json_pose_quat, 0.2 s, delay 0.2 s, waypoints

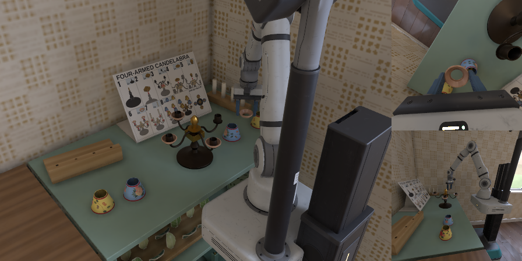R 426 -275 150, 0 -1 -100, 71 70 0, 57. Base. Camera -419 694 928, 64 -53 -56, -64 -77 -1
{"arm": {"position": [0.426, -0.275, 0.150], "rotation": [0.002, 0.385, 0.923, -0.003], "gripper": 0.057}, "base": [0.000, 0.000, 0.000]}

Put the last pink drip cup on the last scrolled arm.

{"arm": {"position": [0.463, -0.192, 0.203], "rotation": [0.002, 0.328, 0.945, -0.003], "gripper": 0.054}}
